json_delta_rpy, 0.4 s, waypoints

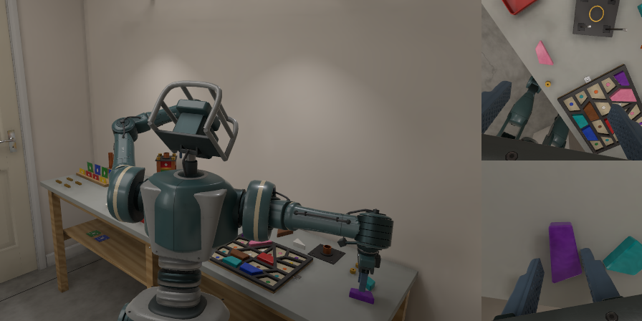R 214 -554 49, 0 2 -100, 100 -4 0, 43. L 477 149 374, 0 0 -100, 35 -94 0, 110. Base. Camera -940 -361 764, 94 21 -26, 22 -97 4

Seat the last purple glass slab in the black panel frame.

{"right": {"position": {"x": 0.0, "y": -3.8, "z": -32.0}, "rotation": {"roll": 0.0, "pitch": 0.0, "yaw": 0.1}, "grip": 0.48}, "left": {"position": {"x": 0.0, "y": 0.0, "z": 0.2}}}
